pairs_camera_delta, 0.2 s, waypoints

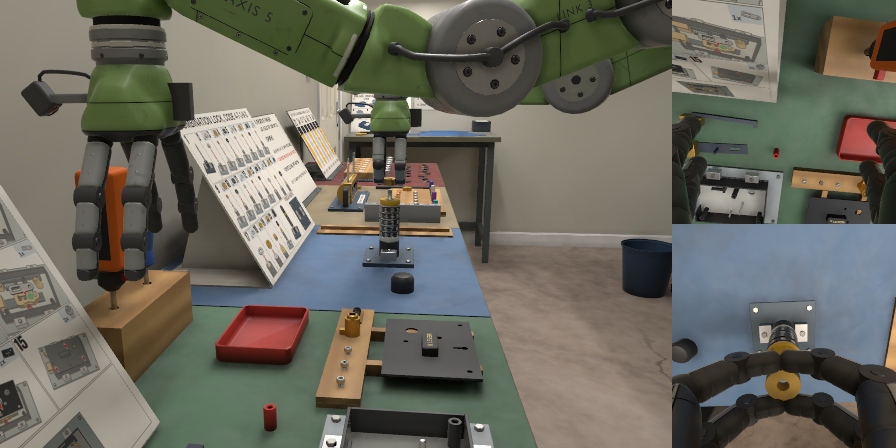R 96 -69 1032, 1 97 23, 14 -23 96, 0, tips 18 -8 130, 18 4 131, -18 6 131, -18 -6 131. L -168 13 513, 1 97 23, 4 -23 97, 126, tips 18 74 147, 18 -74 147, -18 -74 147, -18 74 147. Base. Camera 306, -1 -97 -23

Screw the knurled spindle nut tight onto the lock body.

R: position x=+0 y=+7 z=+2 rotation rx=+0.4 ry=-0.4 rz=-0.7 thumb thumb_x=+0 thumb_y=+2 thumb_z=-1 index index_x=+0 index_y=-5 index_z=-3 middle middle_x=+0 middle_y=-6 middle_z=-3 ring ring_x=+0 ring_y=+6 ring_z=-3 | L: position x=+0 y=+0 z=+0 | base forward=+0 left=+0 turn_left=+0.0
